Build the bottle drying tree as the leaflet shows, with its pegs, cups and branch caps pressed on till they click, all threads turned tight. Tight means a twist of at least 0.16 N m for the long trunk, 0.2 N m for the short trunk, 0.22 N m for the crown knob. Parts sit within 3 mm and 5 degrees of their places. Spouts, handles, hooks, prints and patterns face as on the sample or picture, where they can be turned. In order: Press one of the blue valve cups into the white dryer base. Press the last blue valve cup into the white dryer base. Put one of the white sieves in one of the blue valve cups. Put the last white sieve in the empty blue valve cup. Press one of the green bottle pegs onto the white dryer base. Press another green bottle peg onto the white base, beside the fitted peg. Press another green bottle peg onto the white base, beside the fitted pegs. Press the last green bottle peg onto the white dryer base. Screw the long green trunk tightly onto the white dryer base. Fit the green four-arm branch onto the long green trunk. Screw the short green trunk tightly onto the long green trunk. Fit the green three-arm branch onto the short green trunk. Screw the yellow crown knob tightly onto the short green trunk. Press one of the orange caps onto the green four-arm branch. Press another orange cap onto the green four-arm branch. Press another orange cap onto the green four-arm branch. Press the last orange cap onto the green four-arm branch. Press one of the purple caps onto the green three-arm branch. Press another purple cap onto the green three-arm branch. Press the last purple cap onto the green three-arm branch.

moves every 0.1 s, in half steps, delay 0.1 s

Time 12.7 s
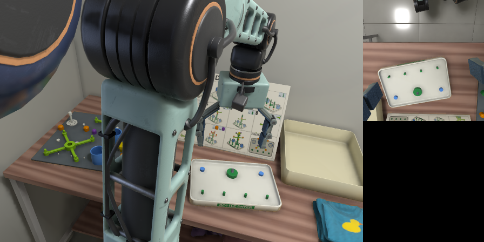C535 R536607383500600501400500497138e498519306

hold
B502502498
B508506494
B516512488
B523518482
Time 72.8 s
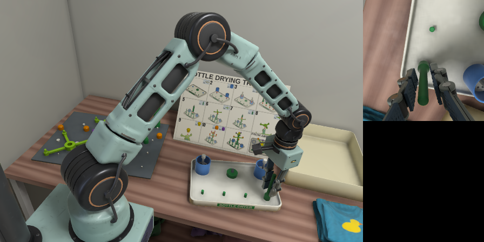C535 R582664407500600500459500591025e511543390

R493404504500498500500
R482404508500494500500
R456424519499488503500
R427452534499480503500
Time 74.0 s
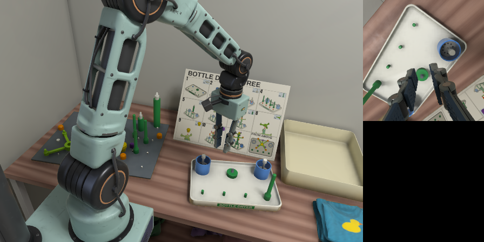C535 R535641428501600500424500564025e479524378

R397506547499472503500
R399506546501472502500
R399506546501472502500
R399506546500472500500
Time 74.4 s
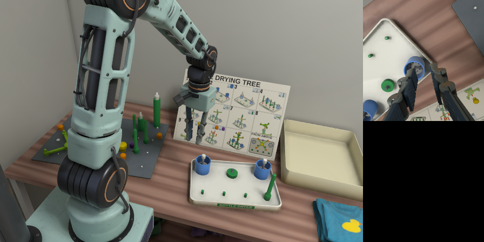C535 R513642438500600500412500547025e473522378

R400506547500472500500
R399506546501472502500
R399506546501472502500
R397506547501472502500
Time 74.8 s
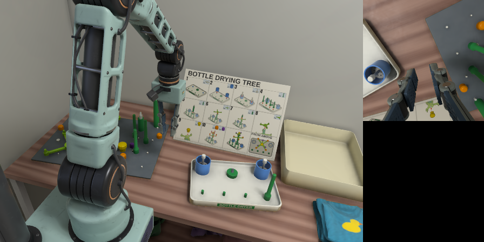C535 R490644448501600500404501527025e468523381

R405508544499476503500
R416510538499478503500
R432514531501480502500
R450516522503486501500
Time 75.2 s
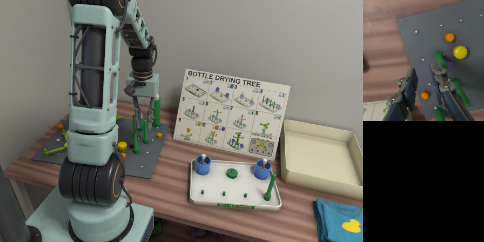C535 R470645457500600499400500508025e465525387

R470514516501492502500
hold
hold
hold
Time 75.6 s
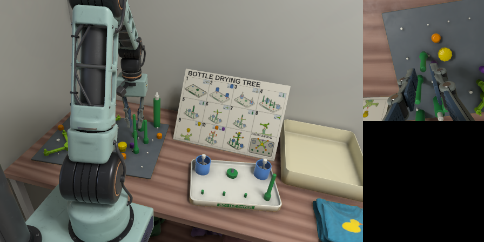C535 R465648460500600500400500503025e464526389

R500500500
R500502500
R500514500
R500528500
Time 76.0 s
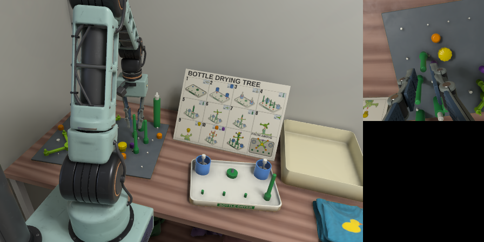C535 R465649460500600500400500503025e464526390

R500540500503500501500
R501548497
R501558497500500500500
R500564500
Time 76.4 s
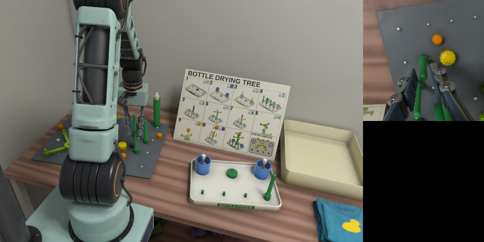C535 R465660459499600500400499503025e464529396

R500558500
R500546500
R500538500
R500530500
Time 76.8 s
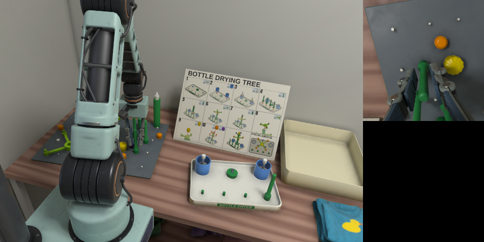C535 R465671460499600500400499503025e465534403

R500514500
hold
hold
R500500500500500500475
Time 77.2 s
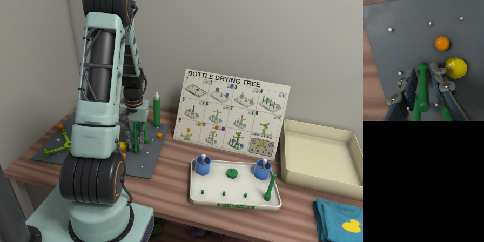C535 R465673460499600500400499503025e465535404

hold
hold
hold
hold
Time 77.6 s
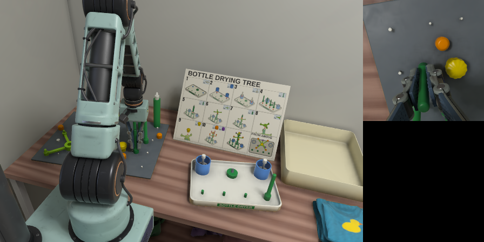C535 R465673460499600500400499503012e465535404

hold
R500492500
R500476500
R510472489500502500500
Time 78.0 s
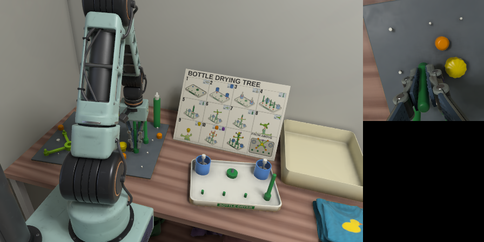C535 R465670460499600500400499503012e465534403

R527482470499510498500
R545490450499516498500
R559490435500522500500
R571488428498526501500
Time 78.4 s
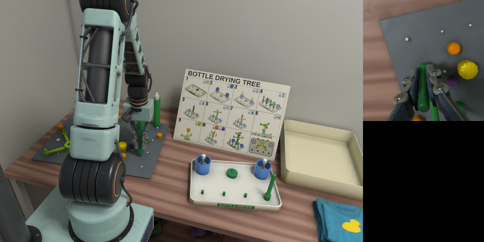C535 R474667450500600501401500514012e467529395

R578488428497528499500
R581488429497528499500
R585488431499528498500
R588488436499528498500
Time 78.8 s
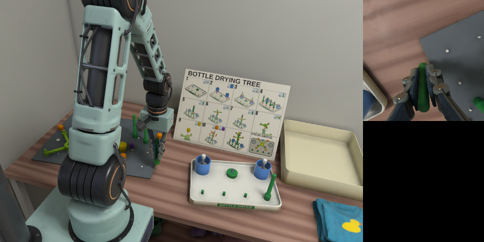C535 R492665434500600500407500535012e472525385

R591488442499528498500
R596488446499528498500
R596490450497528499500
R599494455497530499500
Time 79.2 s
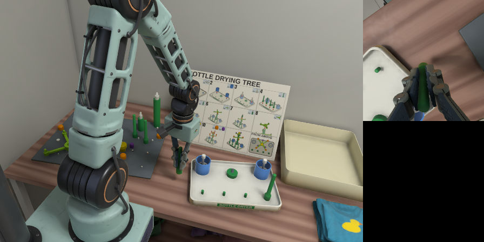C535 R513662422500600500416500555012e478524380

R603496458499530498500
R603496462499528498500
R604498468499528498500
R606498475499528498500
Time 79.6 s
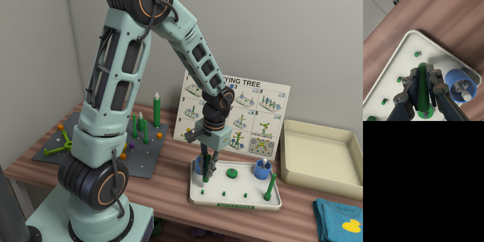C535 R536661414499600500430500572012e487527382

R608498478501528497500
R602500484501526497500
R591502488499524498500
R572504492499518498500
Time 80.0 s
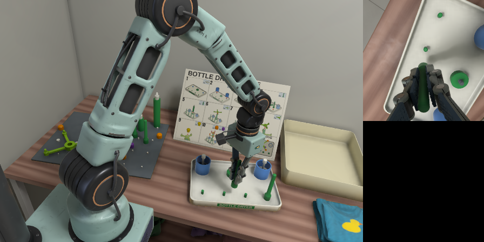C535 R558661410499600499446500584012e498533386

R555508495501514497500
R536510497501508497500
hold
R503500501
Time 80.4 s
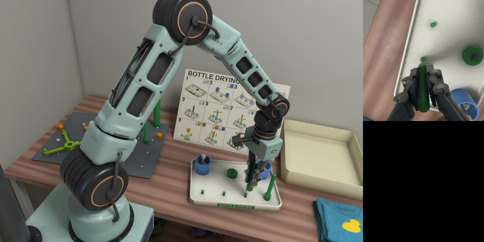C535 R566663409500600500452500588012e503536387

hold
hold
R488510495501500502500
R481520491
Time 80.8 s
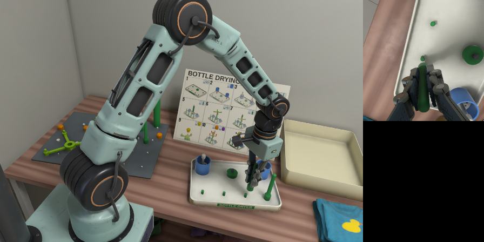C535 R565663409500600500452500588012e503536387

R486520492
R494516497e502506508
R500516500e504508511
R500518500
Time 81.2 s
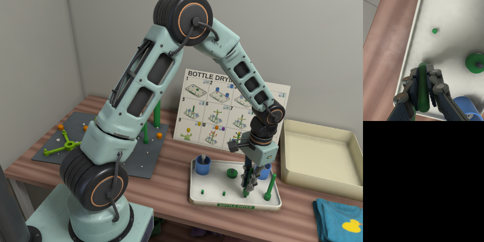C535 R563668408500600500452500588012e504537388

R500524500
R500530500
R500534500
R497534499
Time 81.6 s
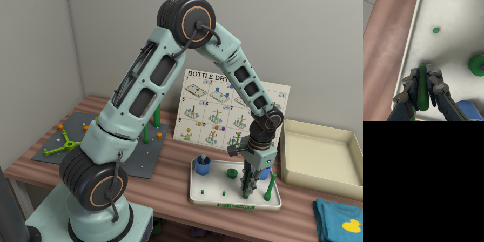C535 R564671408500600500452500588012e506539390

R497534499
hold
hold
R497516499
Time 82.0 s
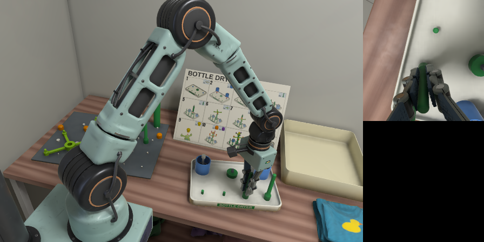C535 R564671408501600501452500588012e506539390

R498502501
R500498500
hold
hold
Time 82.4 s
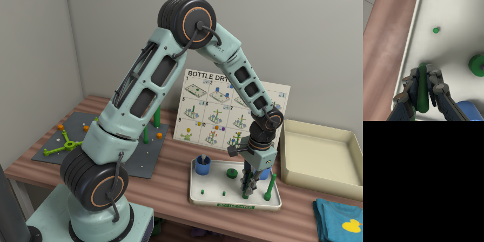C535 R564671408500600500452500588012e505539389

R500498500500500500513
hold
hold
hold
hold
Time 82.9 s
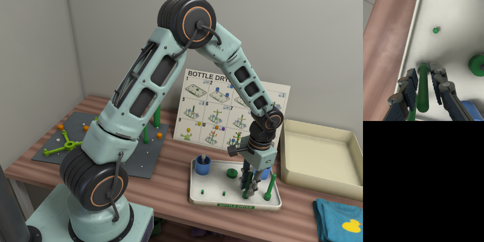C535 R564671408500600500452500588025e505538389

hold
R500486500
R500460500
R500432500
R498412501
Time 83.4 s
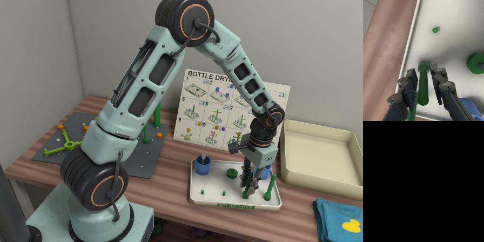C535 R564665408500600500452500588025e501535387

R494404506
R487406513500496500500
R465424528500488500500
R439450546498480501500
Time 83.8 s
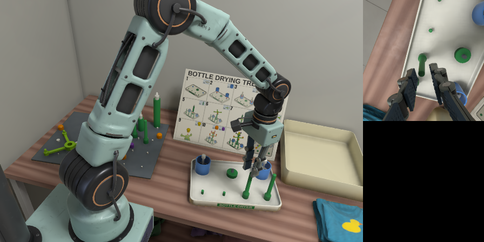C535 R561644410501600501450500587025e491527380

R420476561498476501500
R413496565499474503500
R413506565501474502500
R413508565500472500500
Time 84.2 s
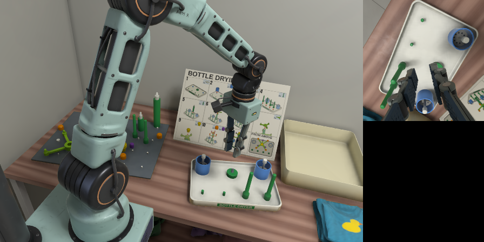C535 R544640423500600500435500576025e482524379

R411508566500472500500
R411508566501472502500
R411508566501472502500
R413506565501474502500
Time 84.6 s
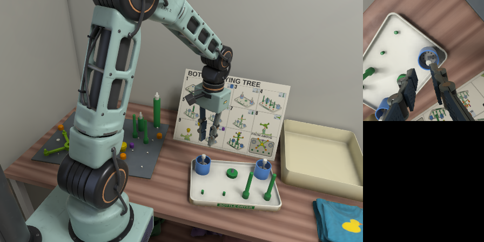C535 R524641437501600500420501560025e476524381

R411506566501472502500
R411508566501472502500
R412508568500472500500
R414506567500474500500
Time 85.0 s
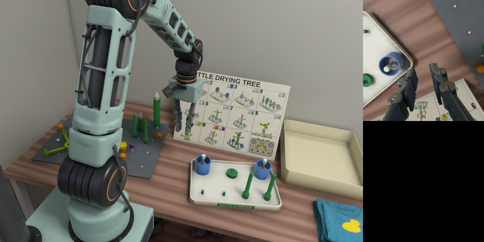C535 R504643452500600500409500542025e473525386

R411506566501474502500
R412508564501472502500
R418508562501474502500
R428512554501478502500
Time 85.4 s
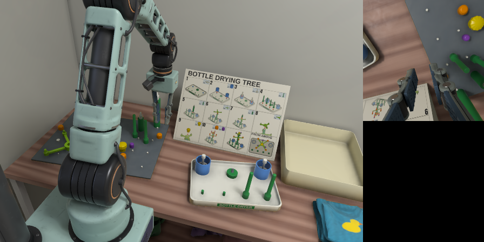C535 R485644466500600499402500522025e469529395

R442514544501482502500
R457516533502486499500
R474512520502492499500
R489506509501496502500
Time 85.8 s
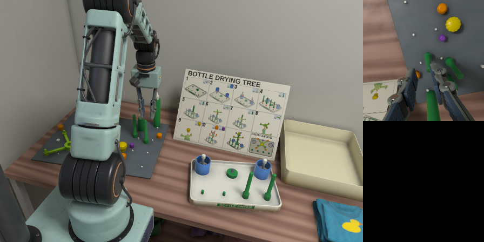C535 R473647475501600500400501510025e466532401

hold
R502500499
hold
hold
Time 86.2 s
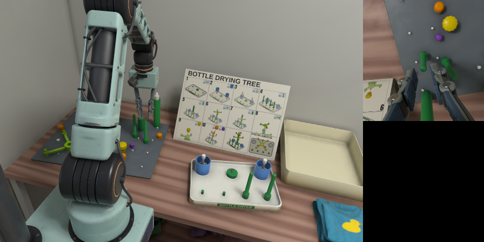C535 R473648475500600500400500509025e467532401

R502514499
R502528499501500502500
R500542500
R500550500
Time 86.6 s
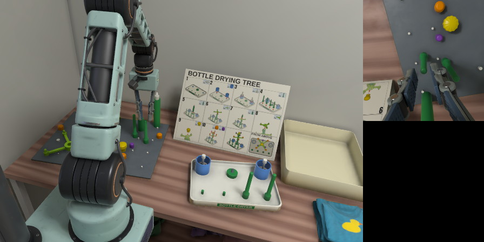C535 R473652475499600500400499509025e467534403

R500558500
R502564499
R502558499
R500548500
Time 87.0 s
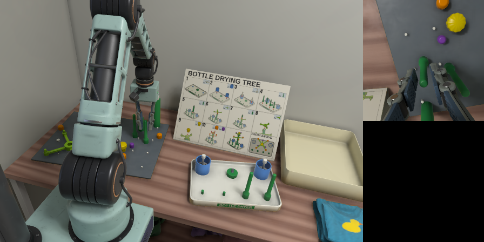C535 R473665475499600500400499509025e468539410

R500538500502500499500
R499530498
R499516498
hold
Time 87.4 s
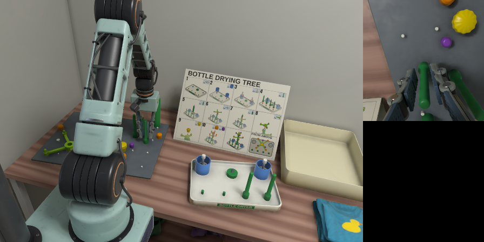C535 R473673475499600501400499509025e468542413

hold
R500500500500500500475
hold
hold
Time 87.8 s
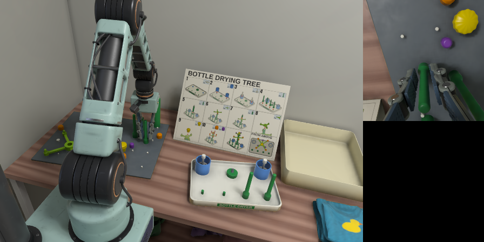C535 R473673475499600501400499509015e468542413

hold
hold
hold
R500496500
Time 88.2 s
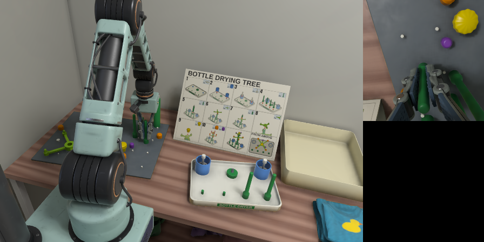C535 R473673475499600501400499509012e468542413

R500484500
R502472496
R510476478500506500500
R521486453499512498500
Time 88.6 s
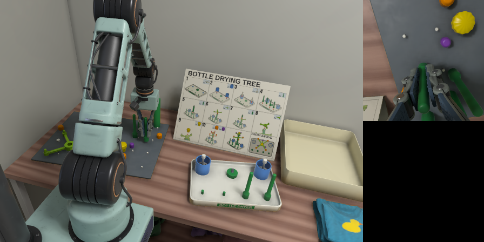C535 R474668473499600501401499511012e468539409

R535492430497518499500
R543490416498524501500
R553488408498526501500
R558486410497526499500
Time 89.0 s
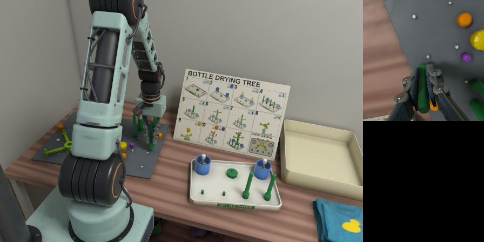C535 R483666456500600501404499527012e471531399

R563488414497528499500
R567488416500528500500
R571488421500526500500
R578488424497528499500
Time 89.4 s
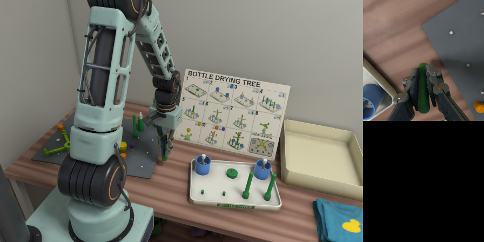C535 R498664437500600501411499546012e474526387

R582490431497528499500
R585492436499526498500
R590494440499528498500
R593494445499528498500
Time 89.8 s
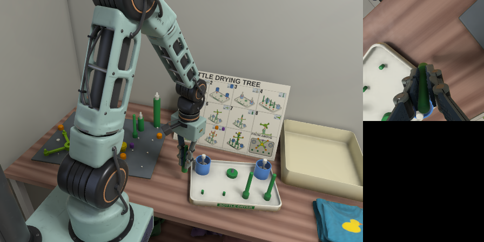C535 R517662423500600501423499564012e479525381

R597496452497526499500
R598498458499526498500
R589500466499524498500
R576502471499520498500
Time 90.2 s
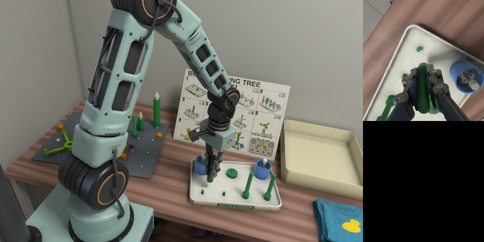C535 R538661413500600500438500578012e488527382

R559506482499514498500
R544510488499510498500
R524508493
R506502499502502499500
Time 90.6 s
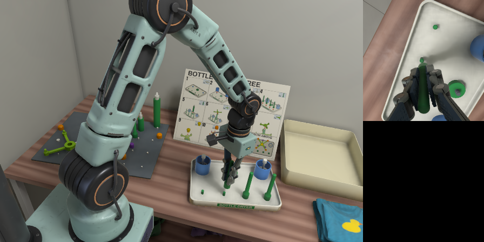C535 R548663410500600499444500583012e493530384

hold
hold
R490510494
R481520491
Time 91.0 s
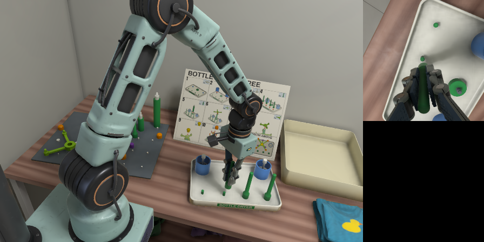C535 R547663410500600500445500583012e493530384

R484520493
R494518497
R500516500
R502516499
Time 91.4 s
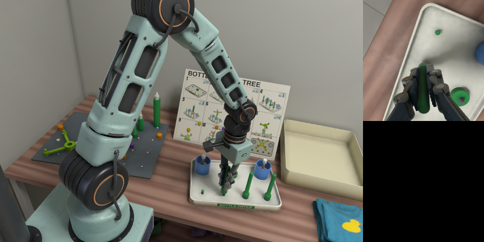C535 R545668409500600500445500583012e494531385

R500522500
R498530501
R498534501
R497536499
